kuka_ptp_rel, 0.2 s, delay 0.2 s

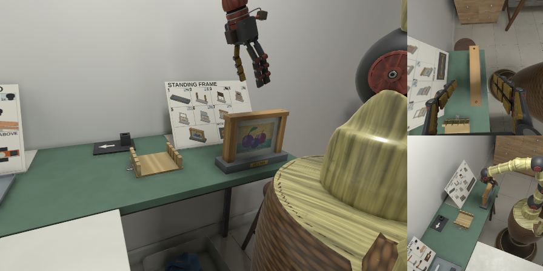R joints 15 -5 22 110 -28 57 -69, 425 -218 1094, -12 -37 -92, -95 33 -1, 95. Torso joints 217. Base. Camera 16 414 1163, 66 -67 -35, -71 -71 3

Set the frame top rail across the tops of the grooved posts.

PTP_REL {A1 -0.17, A2 -0.10, A3 -0.29, A4 -0.24, A5 0.18, A6 0.63, A7 -0.18}
GRIP(100.1)
